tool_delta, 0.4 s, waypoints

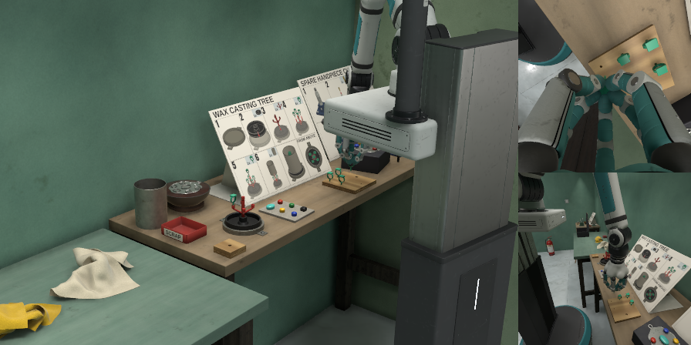R 291 760 2185, -5 100 -6, 57 7 82, 8, tips 0 -13 146, 13 -2 146, 5 10 145, -6 10 144, -12 -3 146. Base. Camera 865, 0 35 94, 100 -1 0

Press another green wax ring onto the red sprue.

R529412481500496463518t500528478i462508465m483470471r518471471l539509464 B500500500
